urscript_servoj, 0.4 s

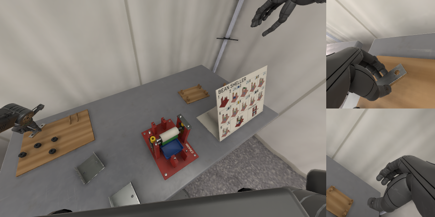R joints 110 71 -70 92 95 -75 4, 531 -360 1227, 28 10 -96, 90 33 29, 35, tips 12 15 104, 18 63 105, 3 63 105, -11 64 102, -23 65 92. L joints 87 69 -119 64 61 -54 92, 492 647 799, 0 0 -100, -23 -97 0, 17, tips 12 -23 104, 20 -52 105, 5 -53 105, -8 -33 50, -18 -33 45. Torso joints 669. Base. Camera 130 -6 1335, 64 -6 -77, -9 -100 0
servoj([1.9271, 1.2463, -1.2215, 1.6111, 1.6636, -1.3050, 0.0745]) # right
rq_move(144) # right
set_thumb([0.012, 0.015, 0.104]) # right
set_index([0.018, 0.063, 0.105]) # right
set_middle([0.003, 0.063, 0.105]) # right
set_ring([-0.011, 0.064, 0.102]) # right
set_little([-0.023, 0.065, 0.092]) # right
servoj([1.5228, 1.2102, -2.0745, 1.1162, 1.0615, -0.9458, 1.6009]) # left
rq_move(202) # left
set_thumb([0.012, -0.023, 0.104]) # left
set_index([0.020, -0.052, 0.105]) # left
set_middle([0.005, -0.053, 0.105]) # left
set_ring([-0.008, -0.033, 0.050]) # left
set_little([-0.018, -0.033, 0.045]) # left
set_torso([0.669])
set_base([0.000, 0.000, 0.0000])

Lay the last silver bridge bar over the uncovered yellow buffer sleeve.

servoj([1.5770, 1.2472, -2.0464, 1.1621, 1.0497, -1.0106, 1.5615]) # left
rq_move(248) # left
set_thumb([0.015, -0.046, 0.096]) # left
set_index([0.018, -0.042, 0.102]) # left
set_middle([0.004, -0.045, 0.101]) # left
set_ring([-0.008, -0.034, 0.048]) # left
set_little([-0.018, -0.035, 0.043]) # left
